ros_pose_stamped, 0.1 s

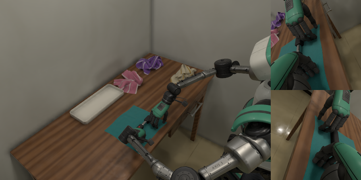R 506 66 795, 1 -1 -100, 32 95 -1, 41, tips 15 19 125, 21 75 125, 4 75 125, -12 76 122, -28 78 110. L 524 250 795, 1 0 -100, -20 98 -1, 40, tips 15 -19 124, 21 -74 125, 4 -74 125, -12 -75 122, -27 -77 109. Base. Camera 132 814 1708, 46 -64 -62, -83 -56 -4
right_pose: {position: {x: 0.5063, y: 0.0663, z: 0.7948}, orientation: {x: 0.160, y: 0.987, z: -0.005, w: 0.003}}
right_gripper: {position: 0.0412}
right_thumb: {thumb_x: 0.0148, thumb_y: 0.0189, thumb_z: 0.1246}
right_index: {index_x: 0.0209, index_y: 0.0751, index_z: 0.1251}
right_middle: {middle_x: 0.0040, middle_y: 0.0750, middle_z: 0.1251}
right_ring: {ring_x: -0.0122, ring_y: 0.0759, ring_z: 0.1219}
right_little: {little_x: -0.0278, little_y: 0.0776, little_z: 0.1096}
left_pose: {position: {x: 0.5244, y: 0.2497, z: 0.7952}, orientation: {x: -0.101, y: 0.995, z: -0.002, w: 0.005}}
left_gripper: {position: 0.0400}
left_thumb: {thumb_x: 0.0148, thumb_y: -0.0192, thumb_z: 0.1242}
left_index: {index_x: 0.0209, index_y: -0.0741, index_z: 0.1251}
left_middle: {middle_x: 0.0041, middle_y: -0.0743, middle_z: 0.1251}
left_ring: {ring_x: -0.0123, ring_y: -0.0745, ring_z: 0.1217}
left_little: {little_x: -0.0273, little_y: -0.0768, little_z: 0.1089}
base: {forward: 0.0000, left: 0.0000, turn_left: 0.000}

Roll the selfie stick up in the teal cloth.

right_pose: {position: {x: 0.5062, y: 0.0656, z: 0.7918}, orientation: {x: 0.159, y: 0.987, z: -0.007, w: 0.002}}
right_gripper: {position: 0.0430}
right_thumb: {thumb_x: 0.0149, thumb_y: 0.0183, thumb_z: 0.1248}
right_index: {index_x: 0.0209, index_y: 0.0757, index_z: 0.1252}
right_middle: {middle_x: 0.0040, middle_y: 0.0752, middle_z: 0.1257}
right_ring: {ring_x: -0.0121, ring_y: 0.0760, ring_z: 0.1219}
right_little: {little_x: -0.0278, little_y: 0.0777, little_z: 0.1096}
left_pose: {position: {x: 0.5245, y: 0.2497, z: 0.7913}, orientation: {x: -0.101, y: 0.995, z: -0.002, w: 0.005}}
left_gripper: {position: 0.0399}
left_thumb: {thumb_x: 0.0143, thumb_y: -0.0195, thumb_z: 0.1242}
left_index: {index_x: 0.0209, index_y: -0.0742, index_z: 0.1251}
left_middle: {middle_x: 0.0041, middle_y: -0.0742, middle_z: 0.1251}
left_ring: {ring_x: -0.0124, ring_y: -0.0744, ring_z: 0.1217}
left_little: {little_x: -0.0274, little_y: -0.0767, little_z: 0.1089}
